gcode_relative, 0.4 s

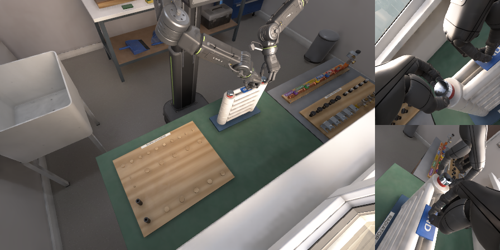R 502 0 1015, 0 2 -100, 18 98 2, 0, tips 13 35 102, 19 42 104, 4 36 103, -8 34 52, -17 33 47. L 503 97 1030, -1 -1 -100, -99 11 1, 23, tips 13 -22 104, 20 -59 105, 6 -56 105, -8 -34 55, -18 -33 49. Base. Camera 884 -584 1642, -46 29 -84, 51 86 2

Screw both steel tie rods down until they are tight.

T1 G91 G1 X0.2 Y0.4 Z-0.1
T1 M100 (thumb) 0.0 -2.7 1.0
T1 M100 (index) 0.7 0.7 0.6
T1 M100 (middle) 0.3 1.9 0.8
T1 M100 (ring) 0.1 -0.1 -2.2
T1 M100 (little) -0.4 0.0 -2.1
T2 G91 G1 X0.7 Y0.4 Z-0.6 A-0.5 B-0.2 C-32.3 S4.9
T2 M100 (thumb) 0.7 -11.3 -6.1
T2 M100 (index) -0.7 6.3 -2.5
T2 M100 (middle) -0.5 4.3 -1.6
T2 M100 (ring) 0.1 0.1 -2.5
T2 M100 (little) 0.3 -0.1 -2.0
